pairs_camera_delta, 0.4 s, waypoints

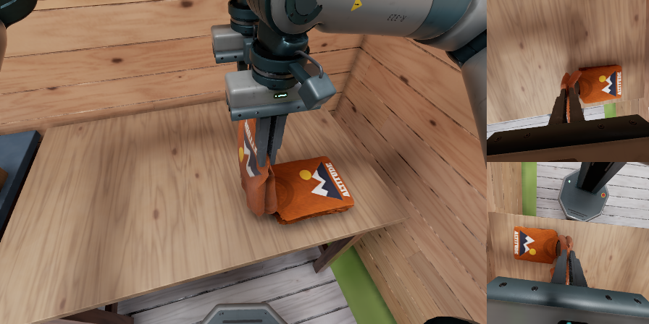R 42 -9 420, 0 63 78, -98 16 -13, 7. L 10 -129 517, 0 63 78, 98 -16 13, 7. Base. Camera 1439, 0 -63 -78

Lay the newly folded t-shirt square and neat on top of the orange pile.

R: position x=+21 y=-1 z=+0 rotation rx=-0.1 ry=+0.1 rz=-0.1 grip=-1 | L: position x=+22 y=-1 z=+0 rotation rx=+0.1 ry=+0.1 rz=+0.0 grip=-3 | base forward=+0 left=+0 turn_left=+0.0
